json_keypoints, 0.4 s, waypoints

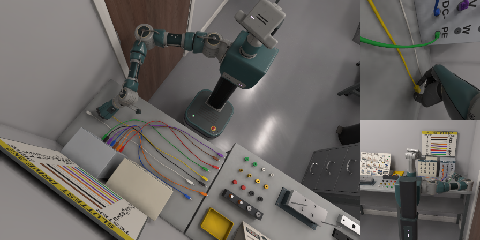R 608 -487 13, 2 -68 -74, 100 2 2, 10, tips 14 29 125, 15 64 125, 6 44 74, -10 40 66, -22 40 59. Base. Camera 704 -1 1003, -28 -11 -95, -55 84 6
{"arm": {"points": [605.2, -405.9, 101.4, 592.9, -487.3, 12.8, 622.9, -486.9, 13.3], "thumb": [14.1, 28.9, 124.6], "index": [15.1, 64.2, 125.3], "middle": [6.5, 43.7, 74.2], "ring": [-9.8, 40.4, 66.2], "little": [-21.6, 39.5, 59.4]}, "base": [0.0, 0.0, 0.000]}

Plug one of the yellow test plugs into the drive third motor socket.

{"arm": {"points": [605.4, -405.5, 100.1, 596.6, -486.8, 11.5, 619.6, -486.4, 11.9], "thumb": [15.5, 34.9, 124.5], "index": [16.1, 60.2, 125.2], "middle": [6.4, 43.8, 74.3], "ring": [-9.8, 40.3, 65.5], "little": [-21.4, 39.5, 59.0]}, "base": [-0.2, 0.1, 0.000]}
